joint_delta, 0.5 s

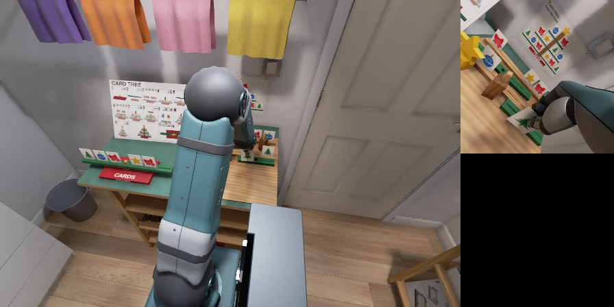R joints 98 31 117 -9 -11, -11 -549 973, -12 -7 -99, 1 -100 7, 0, tips 15 41 124, 22 51 126, 4 54 125. Torso joints 699. Base. Head -80 47. Camera -46 94 1650, 12 -67 -73, -98 -17 0

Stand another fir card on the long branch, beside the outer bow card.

R499500499501501501t502515494i498490496m500496498 B530500500
